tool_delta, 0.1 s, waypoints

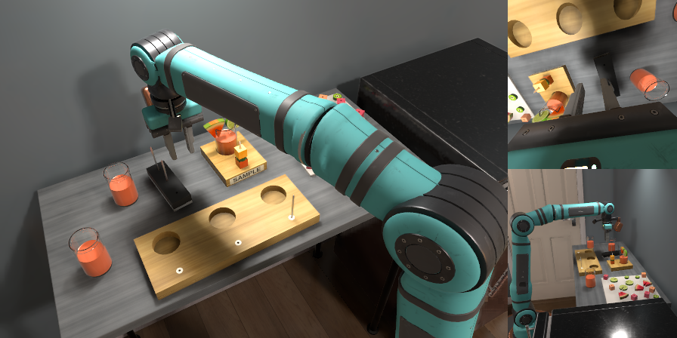R -187 596 673, 1 100 -1, -88 0 -48, 30. Base. Camera 1625, -3 70 71, 100 5 0

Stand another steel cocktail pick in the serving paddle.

R451540505499499500500 B500500500
